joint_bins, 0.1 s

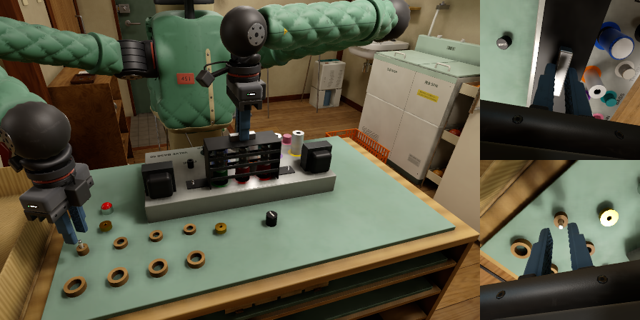R joints 119 47 -124 95 -72 76 -25, 833 -325 68, 1 0 -100, -91 41 -1, 20. L joints 111 31 -97 104 108 -90 -18, 728 28 183, 0 0 -100, -100 -1 0, 13. Torso joints 489. Base. Camera 1303 -129 470, -83 22 -51, 25 97 0

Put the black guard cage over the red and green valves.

128 128 128 128 128 128 128 47 128 128 128 128 128 128 128 0 128 128 128 128
